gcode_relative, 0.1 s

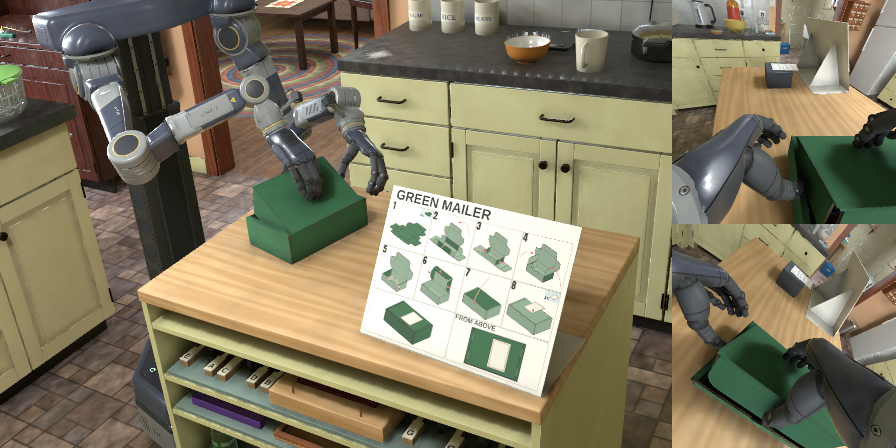R 542 3 116, -7 0 -100, 99 8 -7, 85, tips 15 -3 124, 21 97 126, 4 97 125, -12 97 121, -27 96 107. L 584 128 82, 15 -63 -76, -97 -23 0, 69, tips 17 -5 124, 21 -89 125, 4 -89 125, -13 -89 122, -28 -90 109. Base. Camera 1872 -1029 885, -68 57 -46, 68 73 -9

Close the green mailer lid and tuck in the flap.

T1 G91 G1 X0.0 Y0.0 Z0.0 A0.0 B0.0 C0.0 S70.2
T2 G91 G1 X0.0 Y0.0 Z0.0 A0.0 B0.0 C0.0 S54.2
